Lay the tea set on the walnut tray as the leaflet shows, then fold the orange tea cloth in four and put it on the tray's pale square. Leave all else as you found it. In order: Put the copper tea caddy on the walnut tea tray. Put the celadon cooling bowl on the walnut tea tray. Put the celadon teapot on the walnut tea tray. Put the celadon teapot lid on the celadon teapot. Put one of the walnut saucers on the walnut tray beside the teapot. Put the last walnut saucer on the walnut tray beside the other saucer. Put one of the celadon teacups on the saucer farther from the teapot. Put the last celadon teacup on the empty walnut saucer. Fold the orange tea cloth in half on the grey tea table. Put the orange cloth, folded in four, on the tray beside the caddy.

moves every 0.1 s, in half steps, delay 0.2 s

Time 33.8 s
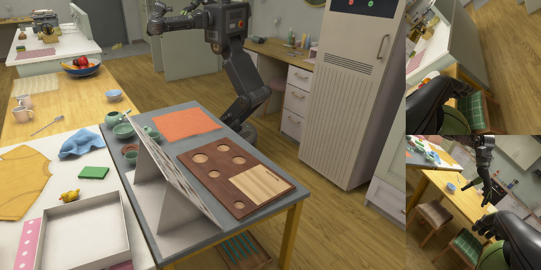C531 R461590824481596480432472432081t515499625i521595626m504595625r487596621l473595607e549584872 L408602767500600500569500427096t515512623i521394624m504394625r487393622l472396602e426569674

L508502504500500496500
L512506508502500490500
L516512512502498486500
L522516515503498480500
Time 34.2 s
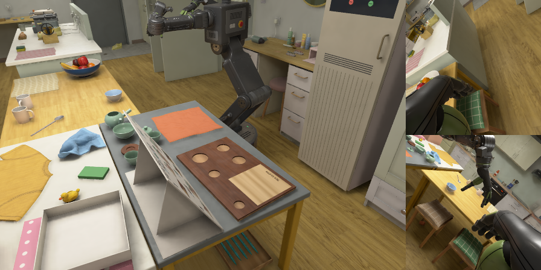C531 R461590824481596480432472432081t515499625i521595626m504595625r487596621l473595607e549583872 L409602768501600500569499427096t515512623i521394624m504394625r487393622l472396602e426569674

L525520519505496476500
L529522523505496470500
Re500498500 L535524525505494464500e489514518
L537526527505492460500e489518518
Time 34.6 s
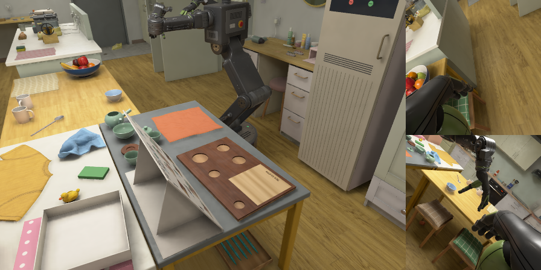C531 R461590824481596480432472432081t515499625i521595626m504595625r487596621l473595607e549583872 L413606771515599503569491428096t515512623i521394624m504394625r487393622l472396602e424570676

L543528529505490456500e489518518
L545524533507488452500e489518522
L547524535506486446500e489526522
L547522535504482442500e489532524
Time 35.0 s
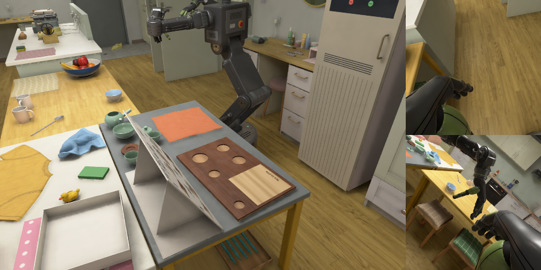C531 R461590824481596480432472432081t515499625i521595626m504595625r487596621l473595607e549583872 L422612777544590508568473432096t515512623i521394624m504394625r487393622l472396602e422573680

L547520537504478438500e493536518
L545516539504476434500e495538518
L539516541502472428500e497542518
L531516541498468426500e501550518
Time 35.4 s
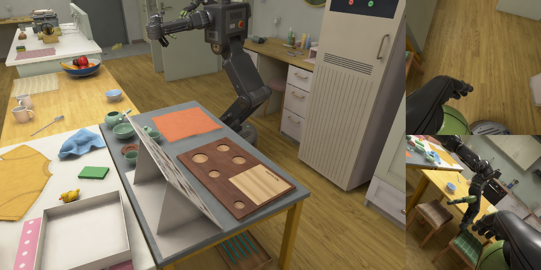C531 R461590824481596480432472432081t515499625i521595626m504595625r487596621l473595607e549583872 L433617785575563518559447439096t515512623i521394624m504394625r487393622l472396602e420579684

L523514541496464422500e506552514
L511516538494462420500e512558510
L499524536490458416500e516562508
L485530532488456414500e522562503
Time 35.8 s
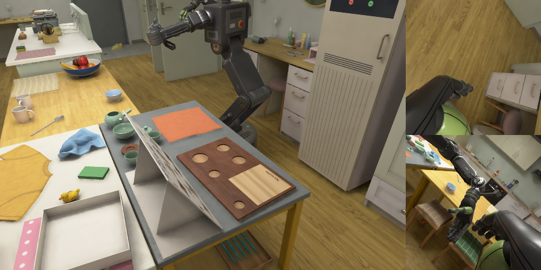C531 R461590824481596480432472432081t515499625i521595626m504595625r487596621l473595607e549583872 L440618795591515539534420451096t515512623i521394624m504394625r487393622l472396602e420589688

L473542523487452412500e528562499
L462554515485450410500e536562493
L450566509483448405500e544568493
L446558514493452398500e552582505
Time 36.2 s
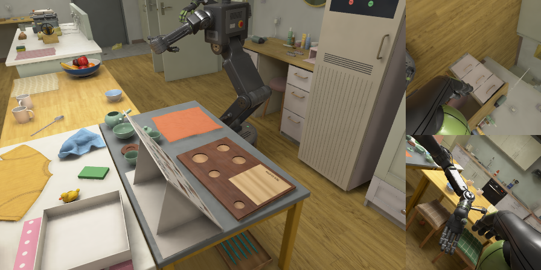C531 R461590824481596480432472432081t515499625i521595626m504595625r487596621l473595607e549583872 L436623803566466567490408463096t515512623i521394624m504394625r487393622l472396602e425603689

L449534529509462396500e557592528
L451516533521470401500e563592542
L449518523527472403500e571586546
L448532507529472405500e577578542
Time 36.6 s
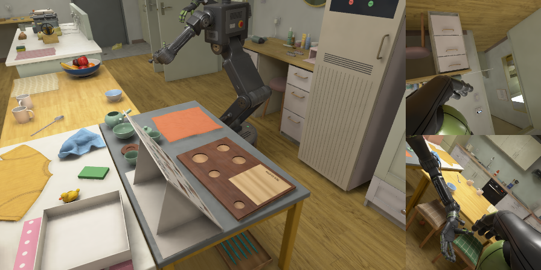C531 R461590824481596480432472432081t515499625i521595626m504595625r487596621l473595607e549583872 L422634808503443582440433456096t515512623i521394624m504394625r487393622l472396602e436620690

L450548491531472405500e583570542
L455568477533472407500e589564543
L461584465535470411500
L463602453535464413500
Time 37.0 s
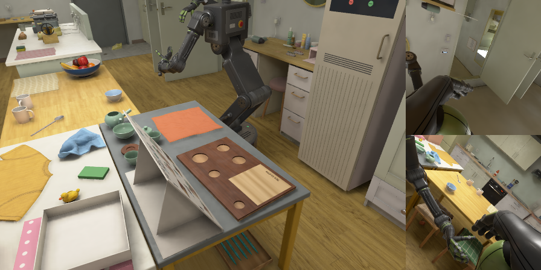C531 R461590824481596480432472432081t515499625i521595626m504595625r487596621l473595607e549583872 L408641809444448565425498434096t515512623i521394624m504394625r487393622l472396602e452637700

L450624433531454409500
L439648410523446407500
L449666394517444406500
L479676397517450408500
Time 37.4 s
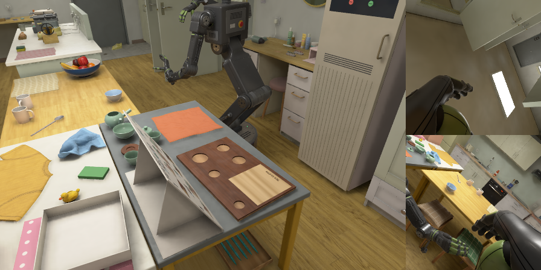C531 R462590824481596480432472432081t515499625i521595626m504595625r487596621l473595607e549583872 L397665798407488535465556425096t515512623i521394624m504394625r487393622l472396602e471647708

L508678418515462412500e529506527
L524658447512478422500
L527632467510486434500
L531608475510490444500
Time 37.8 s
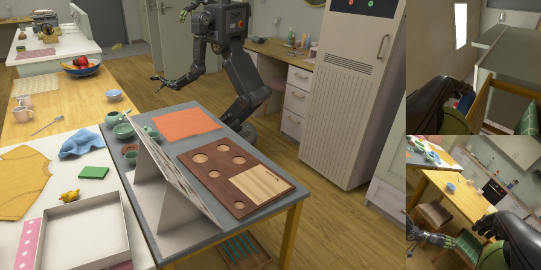C531 R462590824481596480432472432081t515499625i521595626m504595625r487596621l473595607e549583872 L392711774418557503541563434096t515512623i521394624m504394625r487393622l472396602e482649716

L533590477509490450500
L533576475509488456500
L531560479507490464500e484498506
L529548481505492470500e484498502
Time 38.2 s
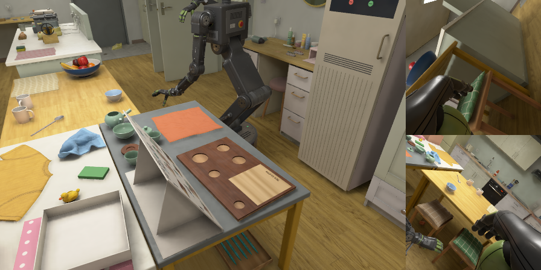C531 R461590824481596480432472432081t515499625i521595626m504595625r487596621l473595607e549583872 L399733769444583502566547441096t515512623i521394624m504394625r487393622l472396602e480649718

L522536485505492476500
L520528489505492482500
L512516492502496488500
L506506496500498494500
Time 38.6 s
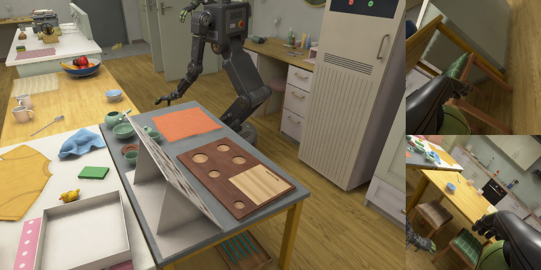C531 R461590824481596480432472432081t515499625i521595626m504595625r487596621l473595607e549583872 L406745765465593503580532449096t515512623i521394624m504394625r487393622l472396602e477649719

L502500498
hold
hold
hold
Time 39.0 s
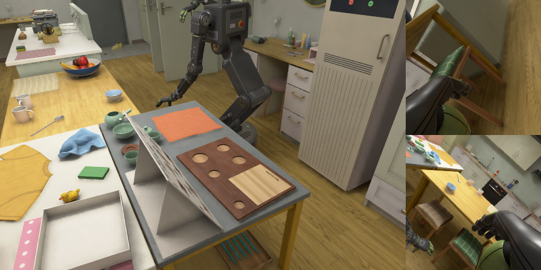C531 R461590824481596480432472432081t515499625i521595626m504595625r487596621l473595607e549583872 L408747764470595503583528451096t515512623i521394624m504394625r487393622l472396602e477649720

hold
hold
L502496500
hold
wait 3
